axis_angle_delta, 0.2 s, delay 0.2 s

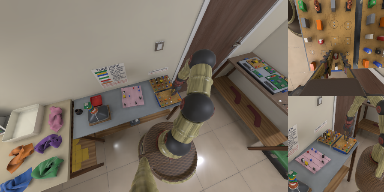R 517 -275 51, 0 1 -100, 100 10 0, 24. Camera 42 173 1002, 47 -11 -88, -22 -97 0

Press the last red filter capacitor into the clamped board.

position: 0.0 -0.1 1.0
